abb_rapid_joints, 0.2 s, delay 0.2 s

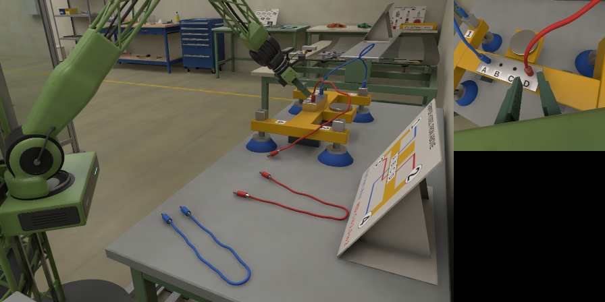R joints -19 39 99 -87 21 109, 994 233 177, 69 -14 -71, -19 -98 0, 28. Torso joints 570. Base. Camera 413 -1002 533, 18 90 -40, 98 -21 -4
MoveAbsJ [-19.1,38.8,99.2,-86.5,20.8,108.8], vmax, fine, tool0;
g_MoveTo 28.3;
Set_torso [569.9];
Set_base [0.0,0.0,0.0];

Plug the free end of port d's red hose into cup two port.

MoveAbsJ [-19.2,35.1,101.1,-71.9,24.5,90.7], vmax, fine, tool0;
Set_base [0.2,0.1,0.0];
